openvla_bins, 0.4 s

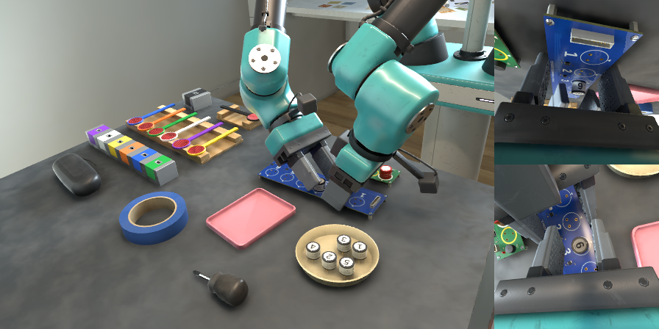R 126 18 697, 51 83 -23, -81 38 -45, 35. L 164 40 688, -21 66 72, -64 46 -61, 59. Camera 433, -11 -84 -52

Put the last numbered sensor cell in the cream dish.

128 128 127 128 128 128 28 128 131 131 128 128 128 130
